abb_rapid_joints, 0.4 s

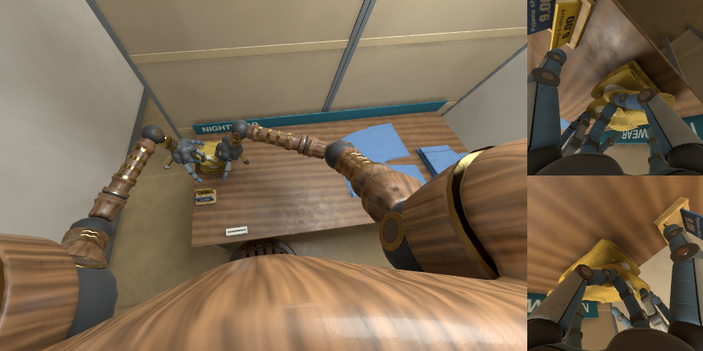R joints 25 49 -90 87 56 -64 -25, 649 124 129, 9 42 -90, 6 90 42, 0, tips 0 -11 176, 116 0 177, 0 7 173, -116 0 177. L joints 63 44 -86 89 67 -81 -75, 660 252 129, 1 -43 -90, 11 90 -42, 0, tips 0 11 175, 116 0 177, -1 -9 173, -115 0 177. Torso joints 546. Base. Camera 100 -8 970, 44 -7 -89, -16 -99 0
T_ROB_R: MoveAbsJ [25.2,48.5,-89.8,87.2,55.5,-63.8,-24.6], vmax, fine, tool0;
T_ROB_R: g_MoveTo 0.0;
T_ROB_R: Set_thumb [0.0,-11.3,176.0];
T_ROB_R: Set_index [115.5,0.0,177.2];
T_ROB_R: Set_middle [0.1,6.6,173.4];
T_ROB_R: Set_ring [-115.8,0.0,177.2];
T_ROB_L: MoveAbsJ [63.4,44.4,-86.1,88.6,67.2,-81.1,-74.7], vmax, fine, tool0;
T_ROB_L: g_MoveTo 0.2;
T_ROB_L: Set_thumb [0.0,10.8,174.8];
T_ROB_L: Set_index [116.0,0.2,177.2];
T_ROB_L: Set_middle [-0.6,-9.0,173.3];
T_ROB_L: Set_ring [-115.3,0.2,176.9];
Set_torso [545.7];
Set_base [0.0,0.0,0.0];

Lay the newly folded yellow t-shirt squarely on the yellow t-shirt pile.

T_ROB_R: MoveAbsJ [25.3,48.3,-89.9,87.3,55.3,-63.7,-24.5], vmax, fine, tool0;
T_ROB_R: Set_thumb [0.0,10.1,160.4];
T_ROB_R: Set_index [115.5,0.0,177.3];
T_ROB_R: Set_middle [0.1,-22.0,150.5];
T_ROB_R: Set_ring [-115.5,0.0,177.4];
T_ROB_L: MoveAbsJ [63.5,44.2,-86.2,88.5,67.2,-81.3,-74.7], vmax, fine, tool0;
T_ROB_L: g_MoveTo 0.0;
T_ROB_L: Set_thumb [0.0,-8.4,161.5];
T_ROB_L: Set_index [115.7,0.2,177.3];
T_ROB_L: Set_middle [-0.4,19.1,151.3];
T_ROB_L: Set_ring [-115.0,0.2,177.1];
Set_base [0.0,0.1,0.0];
